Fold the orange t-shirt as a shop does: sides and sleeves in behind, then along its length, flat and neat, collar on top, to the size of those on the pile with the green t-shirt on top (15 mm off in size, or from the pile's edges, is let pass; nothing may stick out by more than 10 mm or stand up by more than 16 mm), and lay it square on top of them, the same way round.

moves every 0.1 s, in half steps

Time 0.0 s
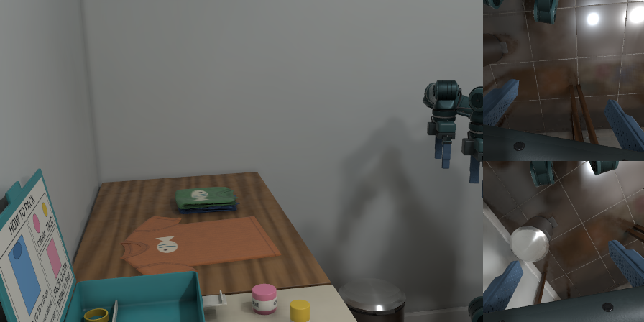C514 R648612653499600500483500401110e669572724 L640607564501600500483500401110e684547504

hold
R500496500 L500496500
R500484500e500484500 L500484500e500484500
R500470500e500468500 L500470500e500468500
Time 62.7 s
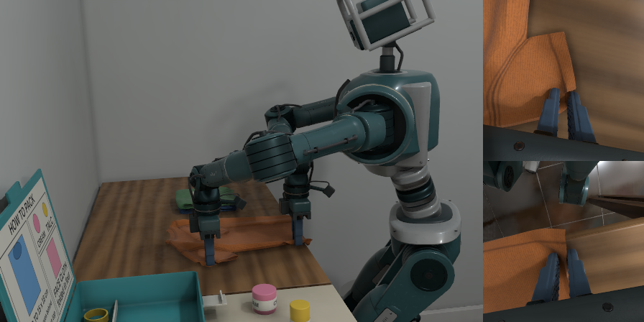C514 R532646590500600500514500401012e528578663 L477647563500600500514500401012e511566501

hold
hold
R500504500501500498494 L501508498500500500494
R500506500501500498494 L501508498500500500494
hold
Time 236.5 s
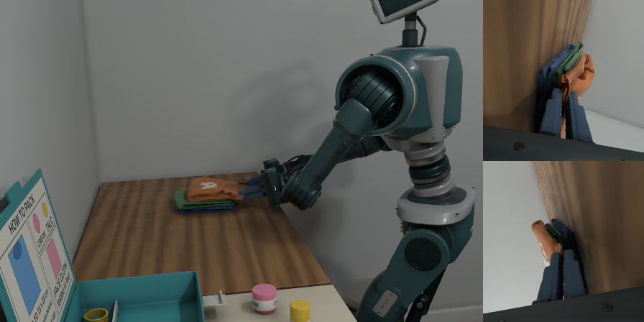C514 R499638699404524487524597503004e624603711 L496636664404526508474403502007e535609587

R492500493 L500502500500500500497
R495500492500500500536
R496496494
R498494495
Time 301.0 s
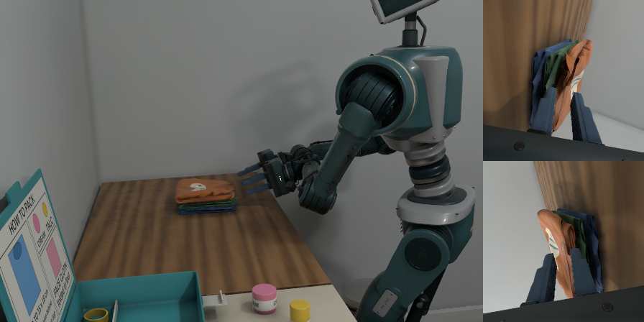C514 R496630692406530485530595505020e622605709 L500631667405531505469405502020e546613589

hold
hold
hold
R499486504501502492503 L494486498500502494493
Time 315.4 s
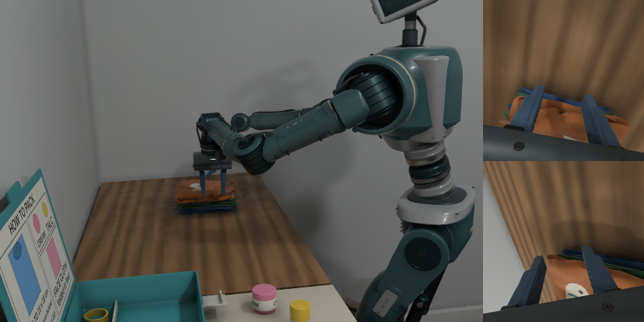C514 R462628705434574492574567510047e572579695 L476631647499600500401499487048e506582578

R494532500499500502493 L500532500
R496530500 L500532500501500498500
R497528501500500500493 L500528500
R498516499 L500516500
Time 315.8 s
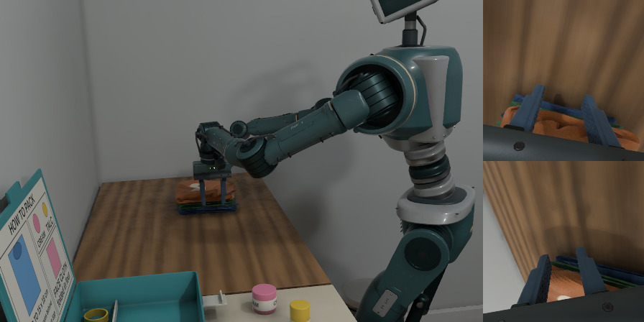C514 R461634705433574491573567509033e569578690 L476637647501600500401501487048e508584578

R500506500500500500493 L502506501500500500497
hold
R502500501500500500493 L500500500
R500500500
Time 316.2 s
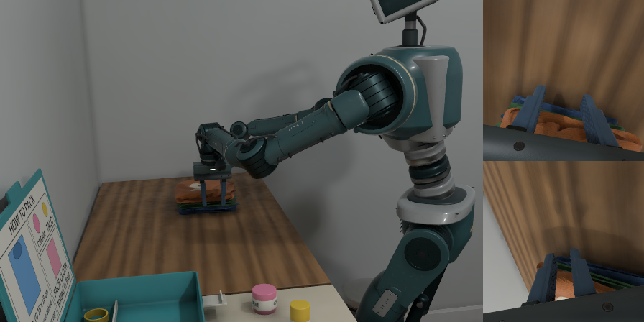C514 R461634705433574491573567509019e568578690 L476637647501600500401501487045e508584579

R500500500501500498493
hold
R500500500500500500496
hold
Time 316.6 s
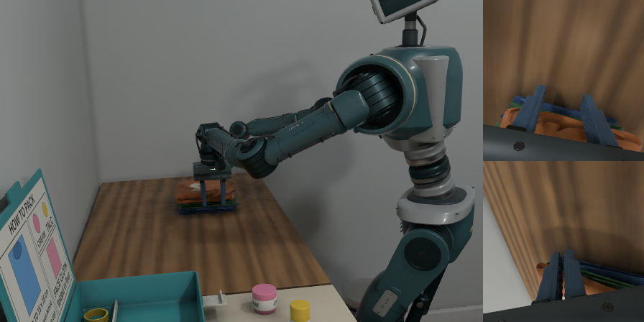C514 R461634705433574492574567510005e568577689 L476637647501600500401501487045e508584578

R500500500500500500497
hold
R500500494 L500500506
R502500488 L498498512
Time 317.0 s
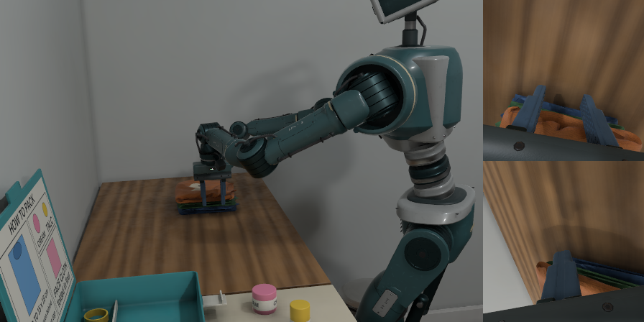C514 R461634704433574492574567510000e568578689 L476637648501600500401501487045e508584579

R503502486 L499498515
R502502488 L500500513
R502500490 L498500512
R500500494 L498500510
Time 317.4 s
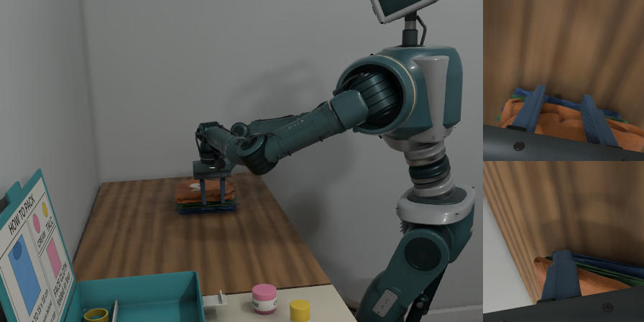C514 R461634702434574492574567510000e570580691 L476637650501600500401501487045e508583582

R500500496 L499500508
R500500496 L500500506
R501500496 L500500506
R501500496 L500500506
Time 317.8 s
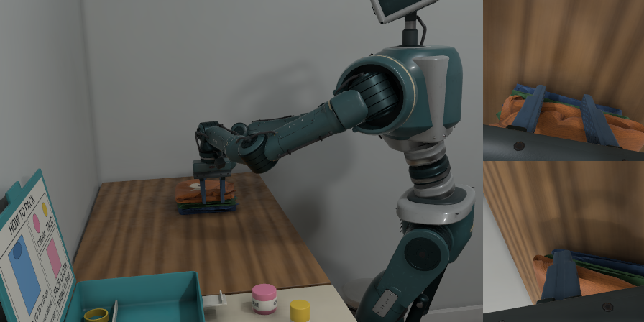C514 R461634701433574492574567510000e571581691 L476637652501600500401501487045e509583584

L499500504
R500500496 L499500504
L499500504
R501500498 L500500506
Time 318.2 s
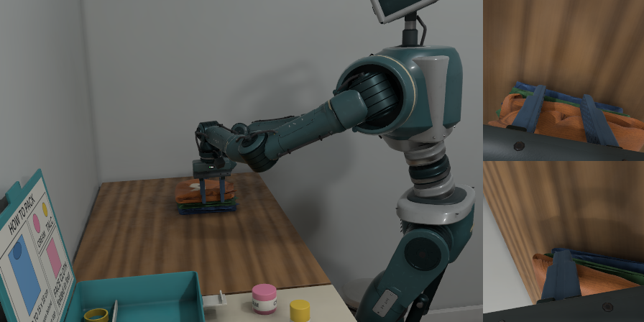C514 R461634700433574492574567510000e571581691 L475637653501600500401501487045e509582585

hold
hold
hold
L500498500
L499496502
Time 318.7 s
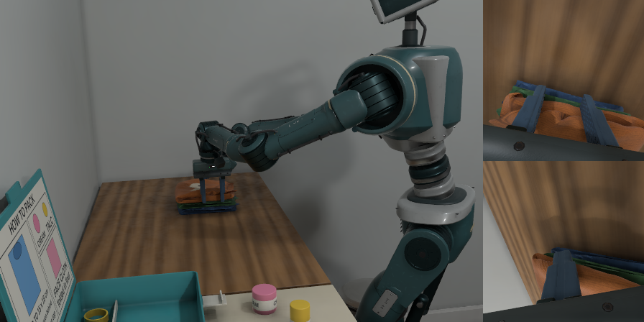C514 R461634700433574492574567510000e571582691 L475637653500600500401500487045e509582586

L499496504
L500498504
L500498504
L499498504
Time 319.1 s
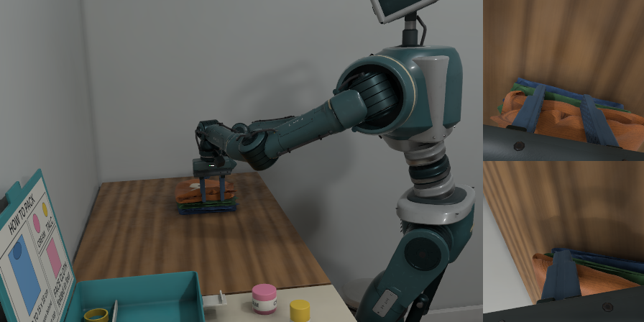C514 R461634700433574492574567510000e571582691 L475636654501600500401501487045e509582587

hold
L499500502
hold
hold
L500500500
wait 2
L501500498
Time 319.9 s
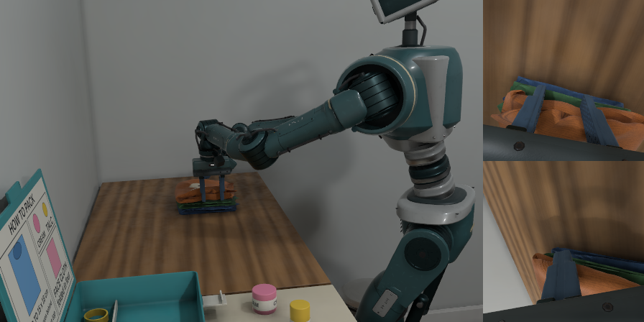C514 R461634700433574492574567510000e571582691 L475636654500600500401501487045e509581587

R499500502 L500502496
L501502492
R499500502 L501502492
R499500504 L501502492
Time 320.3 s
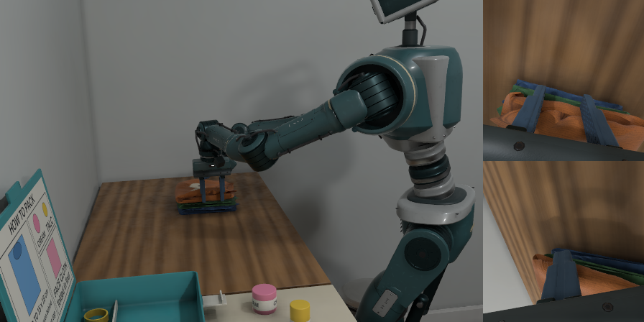C514 R461634701433574492574567510000e571581691 L475637653500600500401500487045e509582586

R500500506 L501502492
R499500508 L502502490
R499500508 L502502488
R499500508 L501502485
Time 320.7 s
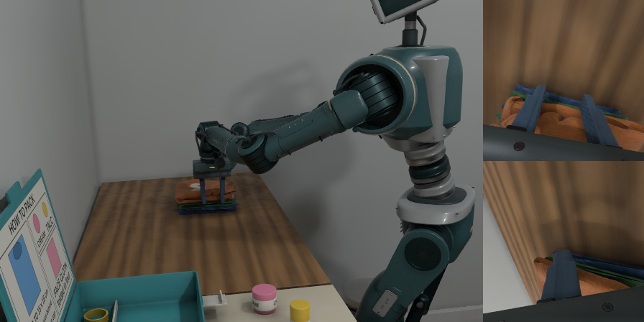C514 R461634702433574492574567510000e570580690 L476637651500600500401500487045e508583583

R498500510 L502502484
R499500515 L503500482
R497498514 L502500484
R499500508 L502500490
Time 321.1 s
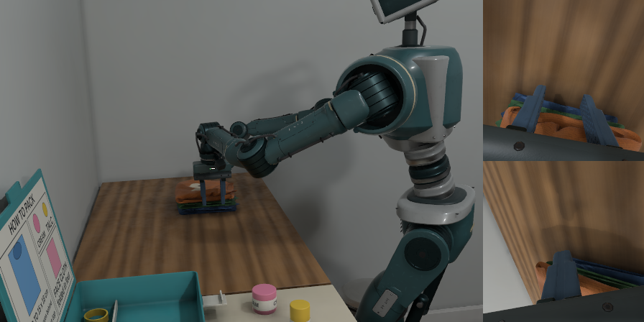C514 R461634705433574491574567510000e568578689 L476637647500600501401500487045e508584579

L501502496
hold
hold
R503482503501500498500 L499482502499490502504
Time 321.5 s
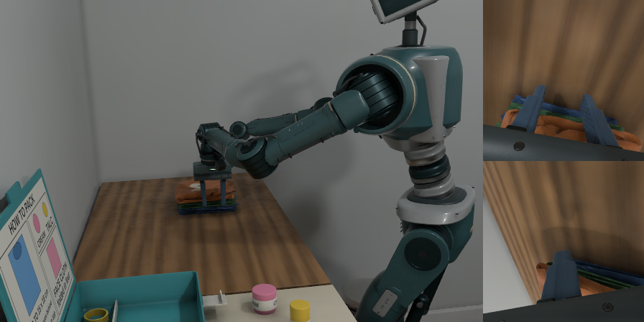C514 R461634705434574491574567510000e568577689 L476637647500600500401500486046e508585579

R507466505501500496513 L499464504499482504507
R509458505501500496500 L498458506498478506500
R509462503500500496517 L498462506498478506503
R509462503500500496500 L498466506499478504500
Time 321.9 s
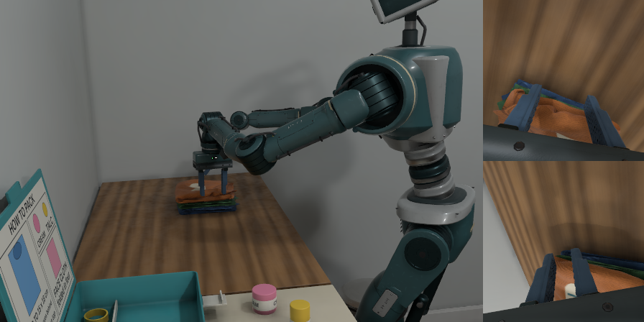C514 R463625706436576492576565510021e571578694 L476628648496600499405496471055e507582580

R509464503500500494510 L498472506499476504504
R514464503501500492500 L498478510500474504500
R516466502501500492513 L497482514505474504505e495490507
R520468503501500492500 L493482519509472505500
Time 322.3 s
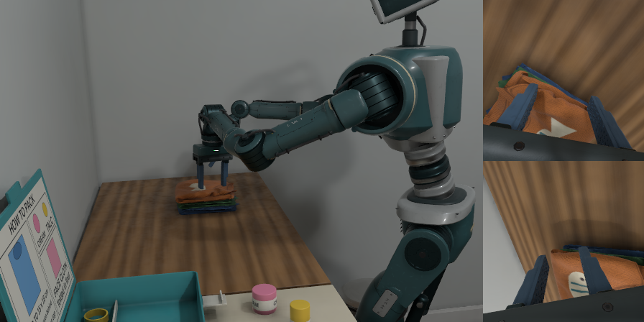C514 R466618707440580493579560510042e573576698 L475624650494600500412494452064e507581581

R522468504502500490516 L490482520511472506504
R525466503502500490500 L491484524513472505500
R525466501502500488517 L490486528515470506505
R527470502500500487500 L487488529516468508500
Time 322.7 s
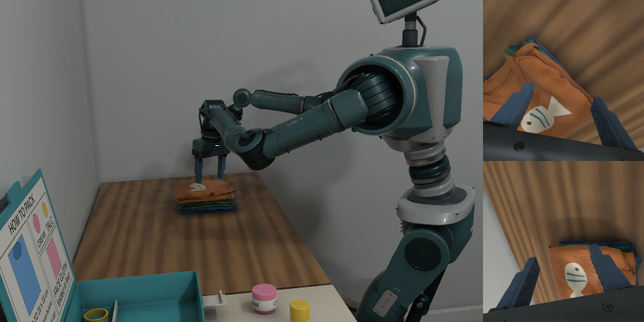C514 R471610707447584494584554511068e574574702 L473620656488599508425496433073e507580583

R525474501500500489514 L487490529516468508504
R525476501502500490500 L488492532514468507500
R523478500501500492508 L488494532512466507503
R517484500500498494500 L490496528510466508500
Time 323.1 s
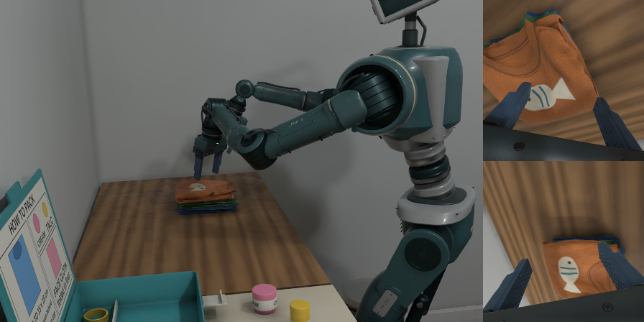C514 R476605708452588495587548511085e576572705 L470619662480597514445500417080e508581586

R513488500500500496506e503490510 L491498524507468509504
R511490500500500496500e503488510 L492500523505468508500
R509492499501500496504 L492502523505468508503
R507494498 L492502521504468508500
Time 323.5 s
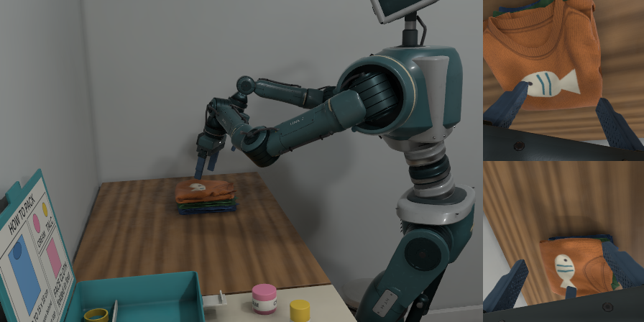C514 R478603707455589495588545511095e577570707 L468619667471595512466501406087e511581591

R507494498501500498504 L493502519501470509500
R507494498 L496504518501470509500
R506494500499500497503 L494504517501472509500
R506496500 L494504515502474507500
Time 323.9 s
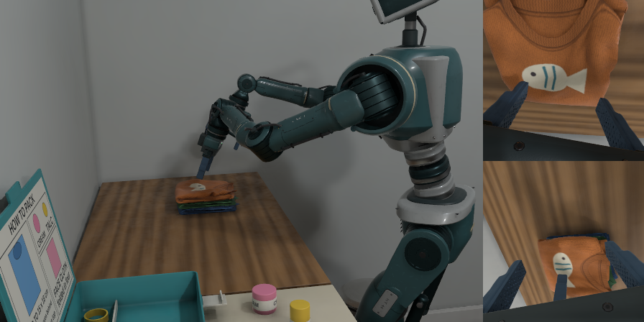C514 R480602707456590495589544511102e577570708 L467619671463593505488500401087e514579598

R504496500501500498504 L494504515500476506503
R504496500 L495508513500476504500
R504496500501500498504 L495510513500478504500
R507496498 L495526513500478504500
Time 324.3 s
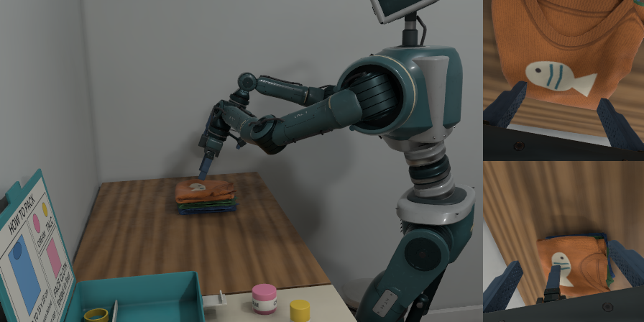C514 R481601707457590495590543511110e577570708 L466622674459591498505500400090e517576605

R505496498 L495536513499480504500
L499526508499488502500
L501508503
R501500498
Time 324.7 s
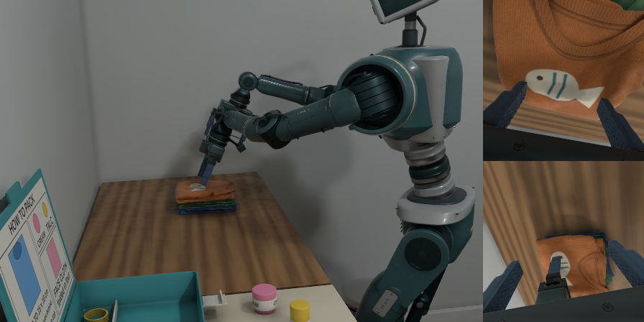C514 R482601707457590495590543511110e578570708 L465626675459591495513500401090e521574611

hold
hold
L500506500
L498510499
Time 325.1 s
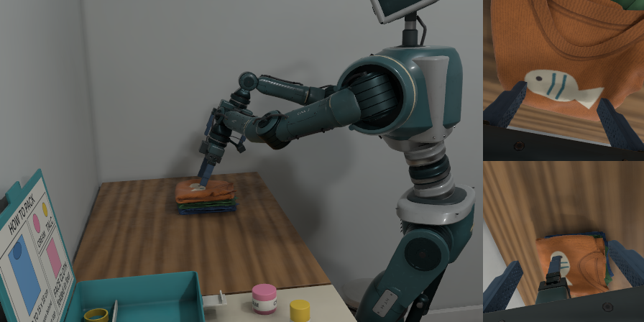C514 R482601707457590495590543511110e578570708 L465627675459591495513500401090e521574611

L500512500
L500510500
L500512500
L500512500
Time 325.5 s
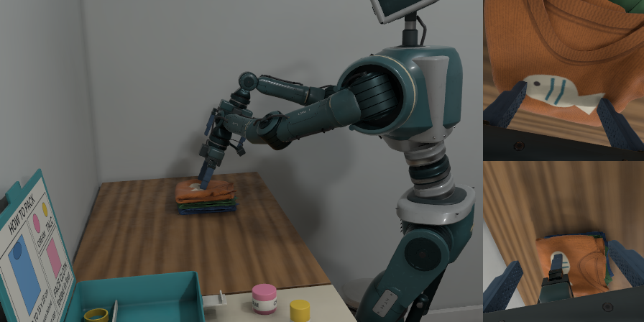C514 R482601707457590495590543511110e578570708 L465630675459591495513500401090e522574611

L500512500
L500510500
L502510501
L501512503
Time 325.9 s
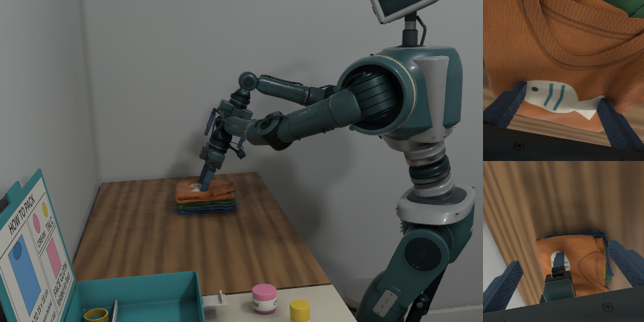C514 R482601707457590495590543511110e578570708 L465632675459591495513500401090e522575611

L500512500
L500508500500500500497
L498508499500500500509
L500506500
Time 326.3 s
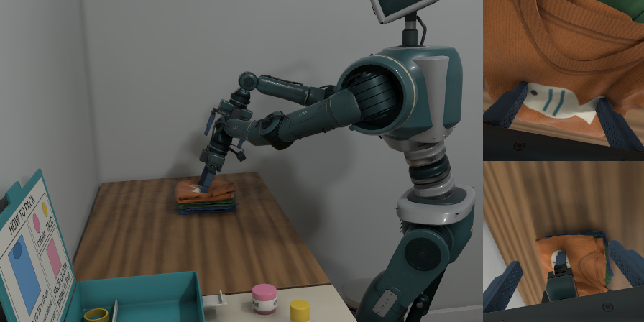C514 R482601707457590495590543511110e578570708 L465634675459591495513500401089e523575612

L500506500
L500506500
L500506500
L500506500
L500508500
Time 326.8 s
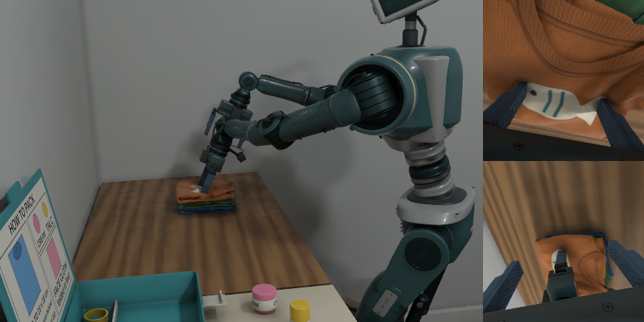C514 R482601707457590495590543511110e578570708 L465634675458591495513500401089e524575613

L500500500
hold
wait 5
L500504500
hold
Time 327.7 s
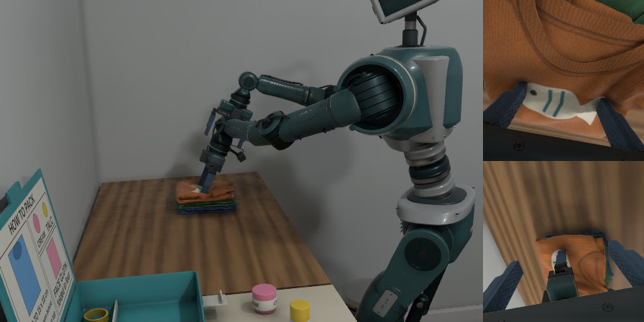C514 R482601707457590495590543511110e578570708 L465634675459591495513500401089e523575613

L500506500
hold
hold
L500506500
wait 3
L500506500500500500497
hold
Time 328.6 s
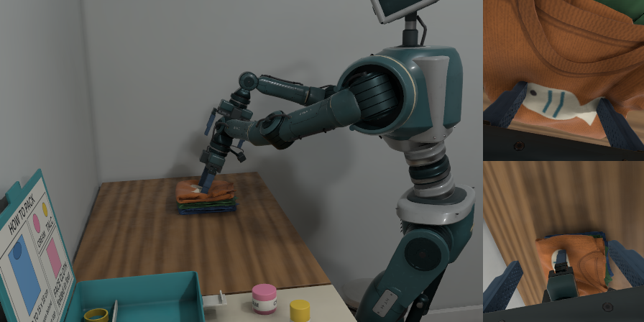C514 R482601707457590495590543511110e578570708 L465634675458591494513500401089e524575613

hold
hold
L500506500503500499496
hold
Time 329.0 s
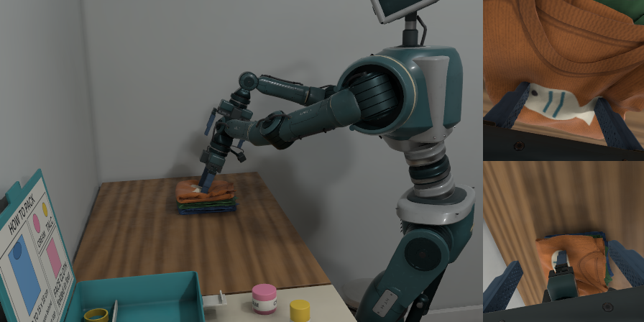C514 R482601707457590495590543511110e578570708 L465634675458591495513500401083e524575613

hold
hold
L500508500500500500496
hold
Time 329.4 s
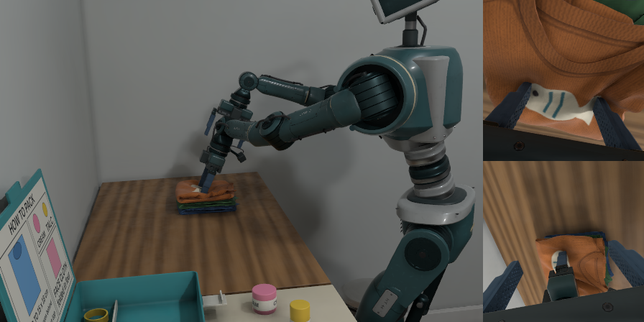C514 R482601707457590495590543511110e578570708 L465634675458591495513500401079e524575613

L500506500
hold
L500506500501500498496
hold
